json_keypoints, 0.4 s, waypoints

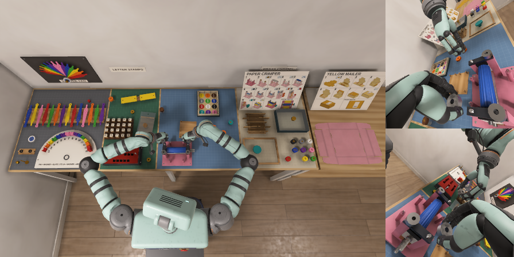R 506 -81 194, -1 1 -100, 4 100 0, 19, tips 12 22 104, 20 54 105, 5 53 105. L 505 72 196, -3 -2 -100, -64 77 0, 19, tips 13 -22 104, 21 -53 105, 5 -54 106. Base. Camera 103 -100 1420, 37 -1 -93, -1 -100 0
{"right": {"points": [507.3, -81.9, 314.5, 504.7, -100.7, 194.4, 506.3, -61.8, 194.6], "thumb": [11.9, 22.4, 104.4], "index": [19.8, 54.3, 105.5], "middle": [5.3, 53.5, 105.5]}, "left": {"points": [508.2, 74.3, 316.1, 492.4, 87.0, 196.2, 517.4, 56.9, 196.1], "thumb": [13.5, -22.2, 104.3], "index": [20.9, -53.3, 105.1], "middle": [5.4, -54.3, 105.7]}, "base": [0.0, 0.0, 0.000]}

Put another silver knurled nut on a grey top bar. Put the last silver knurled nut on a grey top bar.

{"right": {"points": [508.0, -77.6, 314.7, 505.7, -89.3, 194.7, 506.6, -65.3, 194.7], "thumb": [14.6, 43.4, 97.4], "index": [18.1, 42.4, 101.5], "middle": [5.0, 44.6, 101.1]}, "left": {"points": [508.9, 78.6, 315.6, 497.9, 85.2, 195.7, 513.3, 66.6, 195.7], "thumb": [14.8, -42.2, 97.5], "index": [18.3, -43.0, 102.6], "middle": [4.9, -43.3, 101.3]}, "base": [-0.5, -2.5, 0.002]}
